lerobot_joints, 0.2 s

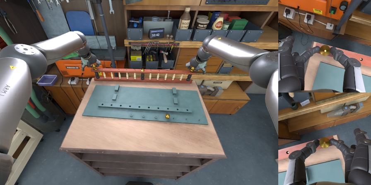R joints 95 22 -121 42 -47 4 -141, 848 -342 137, 53 -12 -84, -19 -98 2, 24, tips 0 -21 145, 23 77 146, 0 20 147, -23 78 145. L joints 96 22 -126 37 -46 12 -140, 843 368 137, 50 11 -86, 20 -98 -1, 23, tips 0 22 145, 23 -79 145, 0 -19 147, -23 -77 145. Torso joints 886. Base. Head 3 48. Camera 135 4 651, 67 3 -74, 5 -100 0
{"right_j1.pos": 95.5, "right_j2.pos": 22.0, "right_j3.pos": -121.1, "right_j4.pos": 41.6, "right_j5.pos": -46.7, "right_j6.pos": 3.7, "right_j7.pos": -140.7, "right_grip.pos": 19, "right_thumb_x.pos": 0.0, "right_thumb_y.pos": -21.3, "right_thumb_z.pos": 144.6, "right_index_x.pos": 23.0, "right_index_y.pos": 77.4, "right_index_z.pos": 145.5, "right_middle_x.pos": 0.0, "right_middle_y.pos": 20.0, "right_middle_z.pos": 146.9, "right_ring_x.pos": -23.0, "right_ring_y.pos": 77.6, "right_ring_z.pos": 145.1, "left_j1.pos": 96.0, "left_j2.pos": 21.7, "left_j3.pos": -125.9, "left_j4.pos": 37.3, "left_j5.pos": -46.2, "left_j6.pos": 11.5, "left_j7.pos": -140.4, "left_grip.pos": 19, "left_thumb_x.pos": 0.0, "left_thumb_y.pos": 22.2, "left_thumb_z.pos": 144.6, "left_index_x.pos": 23.0, "left_index_y.pos": -79.0, "left_index_z.pos": 144.6, "left_middle_x.pos": 0.0, "left_middle_y.pos": -18.9, "left_middle_z.pos": 146.7, "left_ring_x.pos": -23.0, "left_ring_y.pos": -77.3, "left_ring_z.pos": 145.2, "t1.pos": 885.7, "forward.pos": 0.0, "left.pos": 0.0, "turn_left.pos": 0.0, "pan.pos": 2.9, "tilt.pos": 47.7}

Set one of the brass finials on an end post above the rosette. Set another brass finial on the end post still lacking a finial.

{"right_j1.pos": 95.3, "right_j2.pos": 21.8, "right_j3.pos": -121.2, "right_j4.pos": 41.2, "right_j5.pos": -46.6, "right_j6.pos": 3.9, "right_j7.pos": -140.8, "right_grip.pos": 19, "right_thumb_x.pos": 0.0, "right_thumb_y.pos": -22.3, "right_thumb_z.pos": 144.6, "right_index_x.pos": 23.0, "right_index_y.pos": 77.3, "right_index_z.pos": 145.6, "right_middle_x.pos": 0.0, "right_middle_y.pos": 19.6, "right_middle_z.pos": 146.1, "right_ring_x.pos": -23.0, "right_ring_y.pos": 77.3, "right_ring_z.pos": 145.2, "left_j1.pos": 95.9, "left_j2.pos": 21.6, "left_j3.pos": -125.9, "left_j4.pos": 37.2, "left_j5.pos": -46.1, "left_j6.pos": 11.6, "left_j7.pos": -140.5, "left_grip.pos": 19, "left_thumb_x.pos": 0.0, "left_thumb_y.pos": 23.2, "left_thumb_z.pos": 144.6, "left_index_x.pos": 23.0, "left_index_y.pos": -79.2, "left_index_z.pos": 144.7, "left_middle_x.pos": 0.0, "left_middle_y.pos": -18.5, "left_middle_z.pos": 146.0, "left_ring_x.pos": -23.0, "left_ring_y.pos": -77.3, "left_ring_z.pos": 145.2, "t1.pos": 885.5, "forward.pos": 0.1, "left.pos": 0.1, "turn_left.pos": 0.0, "pan.pos": 2.9, "tilt.pos": 47.7}
